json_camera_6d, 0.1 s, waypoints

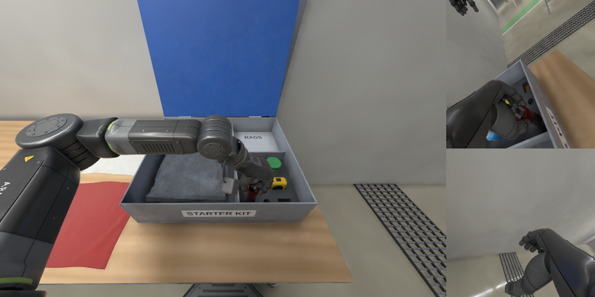R 527 -48 331, 20 53 83, 62 -72 31, 78, tips 15 0 124, 21 93 126, 4 93 125, -13 93 122, -27 92 108. L 90 121 435, 0 72 69, -100 7 -7, 23, tips 15 -27 125, 21 -65 126, 4 -65 125, -13 -59 121, -28 -61 109. Base. Head 0 38. Camera 526, 0 -72 -69
{"right": {"position": [0.527, -0.048, 0.331], "rotation": [-0.763, -0.447, 0.467, 0.615, -0.724, 0.312], "gripper": 0.078, "thumb": [0.015, 0.000, 0.124], "index": [0.021, 0.093, 0.126], "middle": [0.004, 0.093, 0.125], "ring": [-0.013, 0.093, 0.122], "little": [-0.027, 0.092, 0.108]}, "left": {"position": [0.090, 0.121, 0.435], "rotation": [0.095, 0.687, -0.721, -0.996, 0.067, -0.066], "gripper": 0.023, "thumb": [0.015, -0.027, 0.125], "index": [0.021, -0.065, 0.126], "middle": [0.004, -0.065, 0.125], "ring": [-0.013, -0.059, 0.121], "little": [-0.028, -0.061, 0.109]}, "base": [0.000, 0.000, 0.000], "head": [0.001, 0.665]}

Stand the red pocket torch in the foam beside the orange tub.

{"right": {"position": [0.526, -0.048, 0.330], "rotation": [-0.763, -0.448, 0.465, 0.614, -0.727, 0.308], "gripper": 0.078, "thumb": [0.015, 0.000, 0.124], "index": [0.021, 0.093, 0.126], "middle": [0.004, 0.093, 0.125], "ring": [-0.013, 0.094, 0.122], "little": [-0.027, 0.095, 0.107]}, "left": {"position": [0.090, 0.130, 0.443], "rotation": [0.094, 0.687, -0.720, -0.996, 0.067, -0.066], "gripper": 0.009, "thumb": [0.017, -0.044, 0.120], "index": [0.020, -0.053, 0.123], "middle": [0.005, -0.060, 0.123], "ring": [-0.013, -0.059, 0.121], "little": [-0.028, -0.062, 0.109]}, "base": [0.000, 0.000, 0.000], "head": [0.003, 0.664]}
